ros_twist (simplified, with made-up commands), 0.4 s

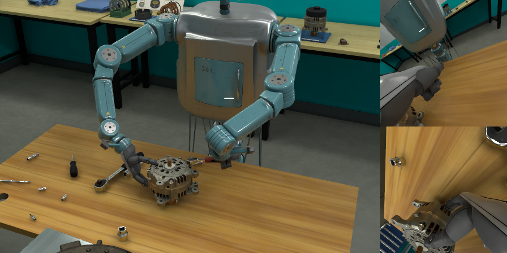R 573 -71 94, 12 99 0, 2 0 -100, 80, tips 21 -1 125, 22 94 125, 3 94 125. L 504 166 98, -1 16 -99, 89 44 6, 0, tips 54 -100 78, 24 -43 56, 5 -41 53. Base. Camera 1671 512 958, -81 -33 -48, -38 93 -1

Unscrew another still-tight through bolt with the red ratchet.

right_twist: {linear: {x: 0.000, y: 0.000, z: 0.000}, angular: {x: 0.00, y: 0.00, z: 0.00}}
right_gripper: {position: 0.065}
right_thumb: {thumb_x: 0.000, thumb_y: 0.000, thumb_z: 0.000}
right_index: {index_x: 0.000, index_y: 0.000, index_z: 0.000}
right_middle: {middle_x: 0.000, middle_y: 0.000, middle_z: 0.000}
left_twist: {linear: {x: -0.072, y: -0.043, z: 0.000}, angular: {x: 0.01, y: 0.00, z: 0.53}}
left_gripper: {position: 0.000}
left_thumb: {thumb_x: 0.000, thumb_y: 0.000, thumb_z: 0.000}
left_index: {index_x: 0.000, index_y: 0.000, index_z: 0.000}
left_middle: {middle_x: 0.000, middle_y: 0.000, middle_z: 0.000}
cmd_vel: {linear: {x: 0.000, y: 0.000}, angular: {z: 0.000}}
